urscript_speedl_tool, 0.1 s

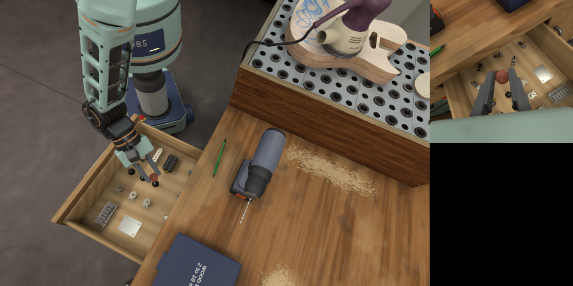R -102 635 181, 50 67 -55, -74 0 -67, 22. Camera 814, 10 90 43, 99 -11 0

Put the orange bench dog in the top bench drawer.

speedl(in_tool([-0.131, 0.009, 0.197, -0.27, -0.01, 0.21]), a=5)
rq_move(255)
